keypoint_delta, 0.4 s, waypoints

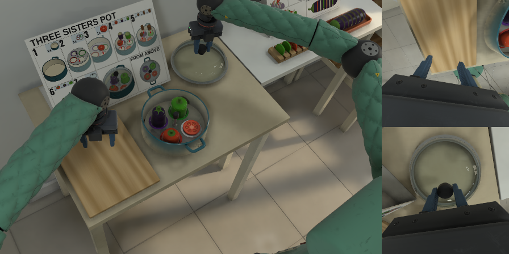R 148 1036 1030, 0 100 0, 95 0 30, 35. L -158 956 564, 0 100 0, 99 0 12, 62. Base. Camera 1917, 9 83 55, 99 -10 0

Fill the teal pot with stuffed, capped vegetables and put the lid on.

R500452485534501511467500490 L501500500498501500497500501 B500500500
